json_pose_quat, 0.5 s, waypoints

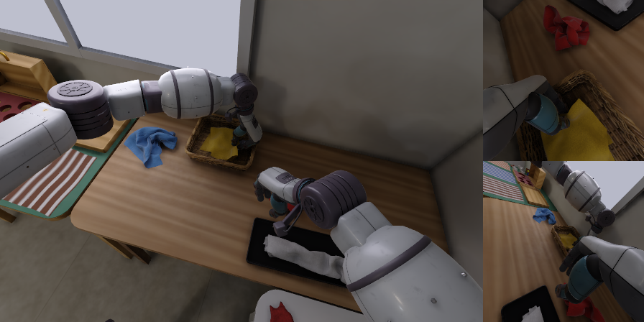R 611 -194 192, 0 0 -100, 59 81 -1, 31, tips 21 32 153, 30 84 155, 6 84 155. L 866 25 40, -9 43 -90, -19 88 44, 0, tips 21 -46 153, 31 -63 155, 6 -60 154. Base. Camera 313 -221 777, 54 22 -81, 46 -89 7
{"right": {"position": [0.611, -0.194, 0.192], "rotation": [0.002, -0.311, -0.950, 0.003], "gripper": 0.031, "thumb": [0.021, 0.032, 0.153], "index": [0.030, 0.084, 0.155], "middle": [0.006, 0.084, 0.155]}, "left": {"position": [0.866, 0.025, 0.040], "rotation": [0.024, 0.103, -0.969, -0.225], "gripper": 0.000, "thumb": [0.021, -0.046, 0.153], "index": [0.031, -0.063, 0.155], "middle": [0.006, -0.060, 0.154]}, "base": [0.000, 0.000, 0.000]}

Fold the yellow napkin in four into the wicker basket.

{"right": {"rotation": [0.002, -0.311, -0.950, 0.004], "index": [0.030, 0.083, 0.155]}, "left": {"position": [0.866, 0.025, 0.039], "thumb": [0.022, -0.061, 0.148], "index": [0.030, -0.053, 0.151], "middle": [0.006, -0.056, 0.152]}}
